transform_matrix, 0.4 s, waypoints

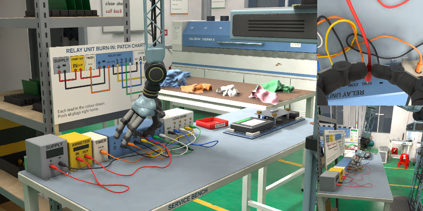R 689 174 105, 27 5 -96, 5 100 7, 4, tips 0 -16 159, 30 94 177, 0 12 160, -30 94 176. Base. Camera -629 1091 571, 78 -59 -21, -61 -79 -1
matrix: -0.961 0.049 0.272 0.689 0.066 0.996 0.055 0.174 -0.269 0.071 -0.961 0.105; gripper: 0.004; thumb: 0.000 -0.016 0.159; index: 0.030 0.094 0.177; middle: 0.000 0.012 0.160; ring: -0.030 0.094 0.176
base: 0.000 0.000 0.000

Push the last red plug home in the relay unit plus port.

matrix: -0.955 -0.155 0.255 0.722 -0.135 0.986 0.096 0.232 -0.266 0.057 -0.962 0.059; gripper: 0.000; thumb: 0.000 -0.004 0.151; middle: 0.000 -0.007 0.149
